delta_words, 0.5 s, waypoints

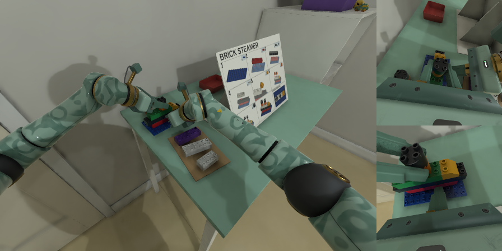R -62 373 453, -48 68 55, 75 0 66, 0. L -98 310 468, 61 57 54, 66 1 -75, 31. Base. Camera 394, 0 67 74, 100 0 0

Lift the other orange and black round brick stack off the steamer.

R down 17 away 1 tipnear 2 tipright 1 L left 1 down 1 away 3 tipnear 4 tipright 3 close 31 B500500500
